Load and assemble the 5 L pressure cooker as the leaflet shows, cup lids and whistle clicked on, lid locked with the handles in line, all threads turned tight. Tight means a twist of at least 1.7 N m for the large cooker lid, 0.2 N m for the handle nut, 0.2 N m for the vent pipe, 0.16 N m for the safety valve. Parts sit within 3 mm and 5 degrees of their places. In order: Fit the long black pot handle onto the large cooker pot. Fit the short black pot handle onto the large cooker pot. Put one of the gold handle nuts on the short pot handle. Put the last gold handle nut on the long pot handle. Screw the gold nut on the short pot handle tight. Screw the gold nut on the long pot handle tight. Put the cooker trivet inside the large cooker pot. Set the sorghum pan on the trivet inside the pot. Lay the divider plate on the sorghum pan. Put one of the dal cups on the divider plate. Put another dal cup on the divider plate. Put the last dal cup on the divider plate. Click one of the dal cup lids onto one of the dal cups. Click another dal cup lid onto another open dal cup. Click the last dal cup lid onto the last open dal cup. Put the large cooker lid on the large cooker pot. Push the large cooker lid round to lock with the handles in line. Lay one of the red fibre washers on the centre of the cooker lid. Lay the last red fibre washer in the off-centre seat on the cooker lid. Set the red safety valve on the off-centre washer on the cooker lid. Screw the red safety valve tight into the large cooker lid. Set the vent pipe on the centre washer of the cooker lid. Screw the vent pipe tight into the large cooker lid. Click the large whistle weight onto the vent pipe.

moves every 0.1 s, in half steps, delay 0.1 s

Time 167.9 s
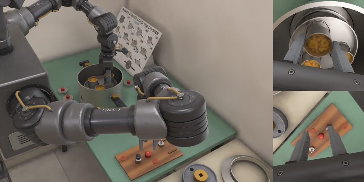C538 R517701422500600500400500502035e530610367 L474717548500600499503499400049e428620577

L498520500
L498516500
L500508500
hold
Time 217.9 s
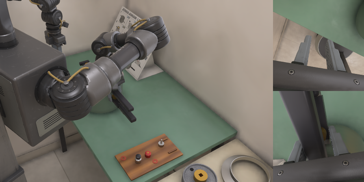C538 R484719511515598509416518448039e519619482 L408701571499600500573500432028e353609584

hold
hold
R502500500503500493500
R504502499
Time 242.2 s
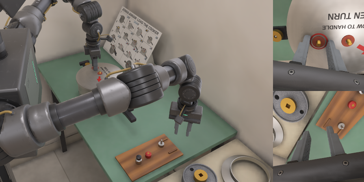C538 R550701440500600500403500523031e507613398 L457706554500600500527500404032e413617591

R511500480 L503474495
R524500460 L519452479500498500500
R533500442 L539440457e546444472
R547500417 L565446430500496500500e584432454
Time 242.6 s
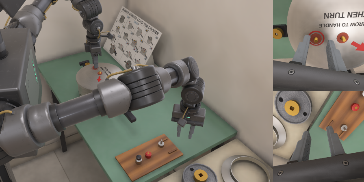C538 R554701434500600500403500523031e508614394 L460698551500600499528499404032e416612589

R553500406e513514455 L585460411500496500506e611436437
R552500410 L593478399500494500500e622450427
R542502426 L594488395e624464417
R530500450 L592498396500496500500e617476414
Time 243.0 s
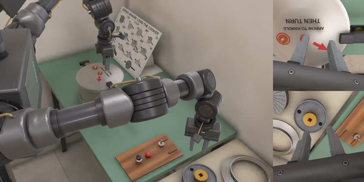C538 R564701417500600500403500523031e510616386 L477693532500600500531500405038e439601575

R517498469 L592502394500496500500e614486406
R508498485 L590508392500494498500e605496401
L590512392500494498500e595506401
L587518390e591514398
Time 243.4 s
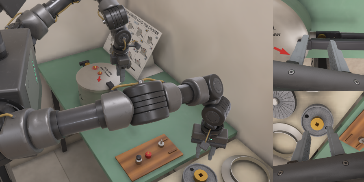C538 R566701413500600500403500523031e510616385 L495694511500600500534500406038e460600555

L586522393498496500500e582520395
L584528393500496498500e575526390
L579536392500494498500e568534385
L573542389
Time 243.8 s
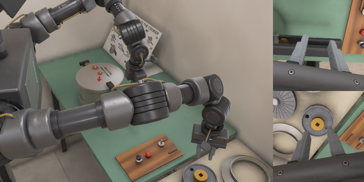C538 R566701413500600500403500523031e510616385 L510699489500600500537500407038e475604533

L571548389500496498500
L561558391500496498500
L551570394500494498500
L536584399500494498500
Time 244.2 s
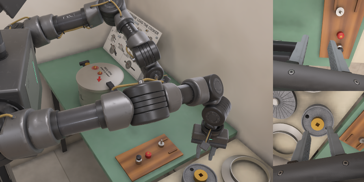C538 R566701413500600500403500523031e510616385 L521709470500600500539500408038e483612516

L521592407
L502596425500496498500
L487588445
L483566468
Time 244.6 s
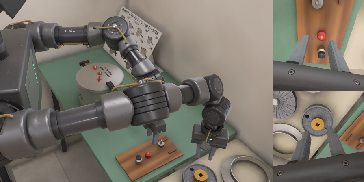C538 R566701412500600500403500523031e510616385 L524726452500600500542500409038e487627496

L485542484500498500500
L493520495
L496508499
hold
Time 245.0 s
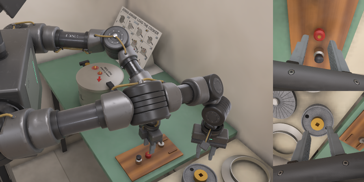C538 R566701413500600500403500523031e510616385 L522734449500600500543500410038e487635492

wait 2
L500510500
L502524498502500498500
L502538498
L502544498
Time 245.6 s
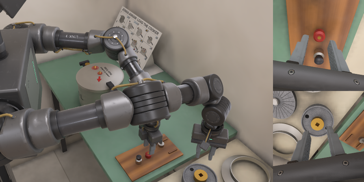C538 R566701413500600500403500523031e510616385 L522736449500600500543500410038e487637491

L500540500e497538496
L498532500
L500518500
hold
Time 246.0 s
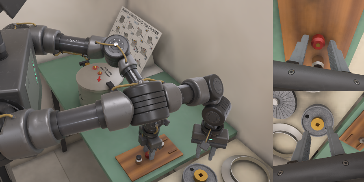C538 R566701413500600500403500523031e510616385 L522744449500600500543500410038e487644489

hold
L498500500500500500482
hold
hold
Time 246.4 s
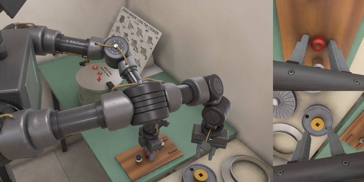C538 R566701413500600500403500523031e510616385 L522745448501600500543500410038e487644489

hold
hold
L500498500500500500494
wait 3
L500486500
L498468500500496500500
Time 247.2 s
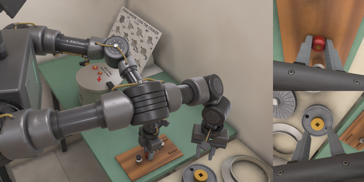C538 R566701413500600500403500523031e510616385 L522744449501600500543500410025e487644490

L497436505500478500500
L493408509500458500500
L489386520500442500500
L481376530498434500500e497422555
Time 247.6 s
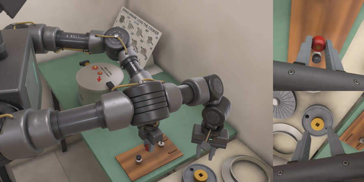C538 R566701413500600500403500523031e510616385 L521728450501600500563500422025e488634496

L473378545498432502500e489402567
L463384561500430502500e480394574
L456398574500428502500e471396580
L447408586500428502500e463412595
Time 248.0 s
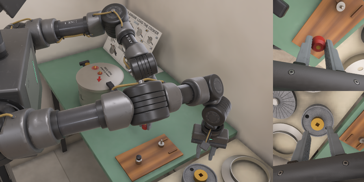C538 R566701413500600500403500523031e510616385 L516708459501600500589499453025e486620506

L443420595500428502500e456426603
L438430602500428502500e449434606
L436442606498430502500e443446609
L435452608498430502500e437458610
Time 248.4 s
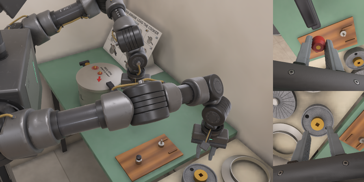C538 R566701413500600500403500523031e510616385 L503691480501600500600499506025e475601531

L432462613500428502500e427458607
L430470615500428502500e420466603
L428476617500428502500e414480605
L428484617500428502500e412498608
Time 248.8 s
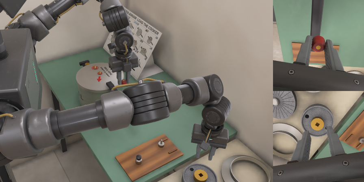C538 R566701413500600500403500523031e510616385 L492685499501600500589499546025e464596546

L429492619500428502500e408508602
L430498617500430502500e397498590
L430504617500430502500e390504585
L428510615500430500500e388518581
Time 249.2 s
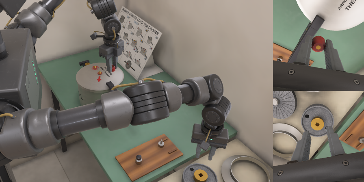C538 R566701413500600500403500523031e510617385 L477684525501600500553500585025e441596570

L428520615500428500500
L432528613500430502500
L440540601500434502500
L451546585502442502500
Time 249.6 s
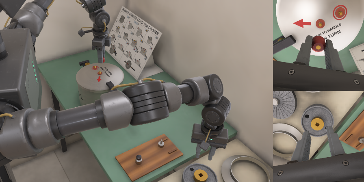C538 R566701413500600500403500523031e510616385 L464689546500600499509501600025e420606586

L467544556502456500500
L481536532502472500500
L494520511502486500500
hold
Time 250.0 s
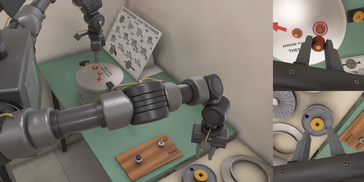C538 R566701413500600500403500523031e510616385 L459696554500600500487500599025e413613590

hold
hold
hold
L492508499
L486518498498500500500e490506504
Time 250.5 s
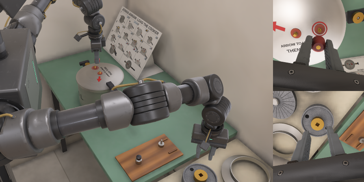C538 R566701413500600500403500523031e510616385 L460696554500600501486500599025e413613590

L483524497
L487522496
L491522497
L496518499
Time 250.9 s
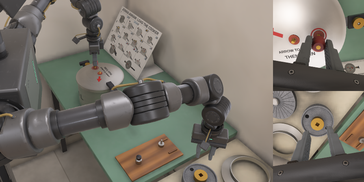C538 R566701413500600500403500523031e510616385 L457700554500600500486500599025e412615591

L500510500
hold
L500500500
hold
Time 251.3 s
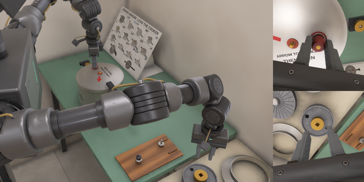C538 R566701413500600500403500523031e510616385 L457703554500600500486500599025e412616591

hold
L500504500
L500508500
L500508500
hold
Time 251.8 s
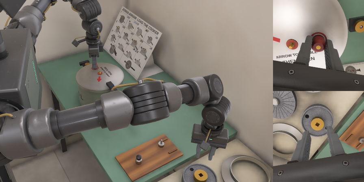C538 R566701413500600500403500523031e510616385 L457704554500600500486500599025e412617591

hold
L500502500500522500500
L500502500500546500500
L500502500500578500500
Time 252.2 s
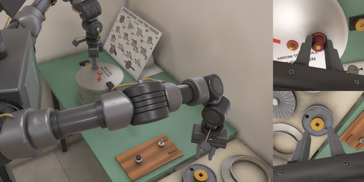C538 R566701413500600500403500523031e510616385 L457704554500600500494500600025e412617591

L500502500500600500500e500498500
L500502500500612500500
R500500500 L500502500500616500500
L500502500500618500500e498500502
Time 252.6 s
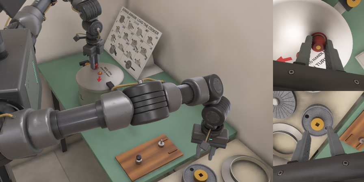C538 R566701413500600500403500523031e510616385 L457704554500600500556500583025e412617591

L500502500500618500500
L500502500500616500500
L500502500500616500500e500500500
L500502500500616500500
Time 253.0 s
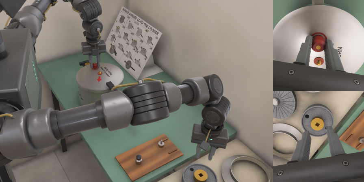C538 R566701413500600500403500523031e510616385 L457704554500600500599500511025e413617591

L500500500500618500500
L500500498500616500500e502498500
L500500498498616500500
L500500498498614500500
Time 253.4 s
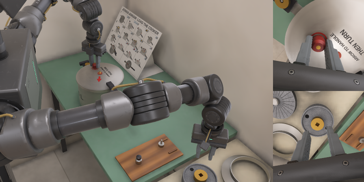C538 R566701413500600500403500523031e510616385 L457704554500600500584500446025e413617591

L500500498500616500500e500498500
L500500498500616498500
L500500498500614500500
L500500498498614500500e500500500
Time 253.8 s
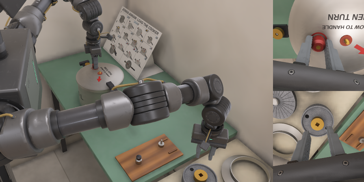C538 R566701413500600500403500523031e510616385 L457704554500600500512500401025e413617591

L500500498498614500500
L500500498500614500500
L498500498500616500500e498500500
L498500498498614500500
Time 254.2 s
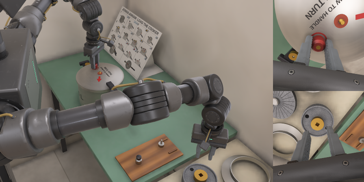C538 R566701413500600500403500523031e510616385 L457704554500600500440500420025e413617591

L498500498498616500500
L498500498498614500500e498500500
L498500498500612500500
L498500498500594500500
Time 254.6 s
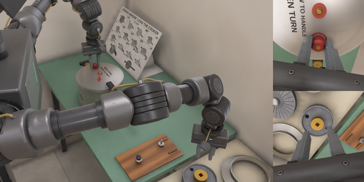C538 R566701413500600500403500523031e510617385 L457704554500600500403500475025e413617591

L498500500500572500510
L498500500500540500508
hold
hold
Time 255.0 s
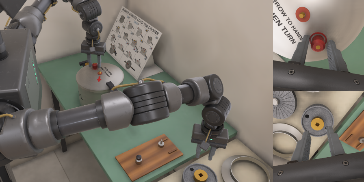C538 R566701413500600500403500523031e510617385 L457704554500600500402500517034e412617591

L502500498500496500500
L502500498500478500500
L500500500500454500500e500494500
L500498500500424500500
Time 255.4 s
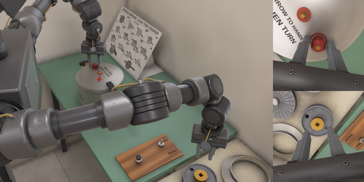C538 R566701413500600500403500523031e510616385 L457704554500600500400500504033e413617591

L500498500500400500500
L500500500500388500500
L500500502500386500500e498498500
L500500500500386500500
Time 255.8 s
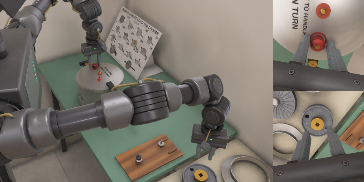C538 R566701413500600500403500523031e510616385 L457704554500600500416500446033e413617591

L500498500500386500500
L498500500500386500500e498500500
L500500500500384500500
L500500500500384500500
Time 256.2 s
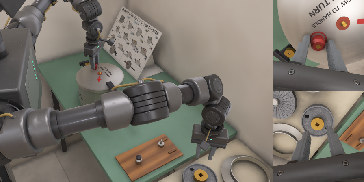C538 R566701413500600500403500523031e510616385 L457704554500600500486500401033e413617591

L500500500500384500500e498498500
L500500500500384500500
L500500500500386500500
L500498500500386500500e502498498
